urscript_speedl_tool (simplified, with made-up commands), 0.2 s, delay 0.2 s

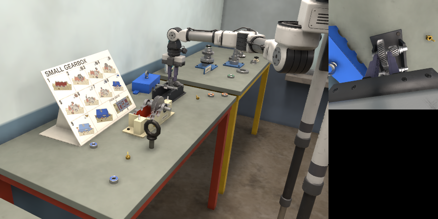R 67 487 1551, 0 100 0, 88 0 -47, 21. Base. Camera 569, 2 40 92, 100 -5 0

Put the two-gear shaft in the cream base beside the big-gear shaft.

speedl(in_tool([0.000, 0.000, -0.035, 0.00, 0.00, 0.00]), a=5)
rq_move(255)
set_base([0.000, 0.000, 0.00])
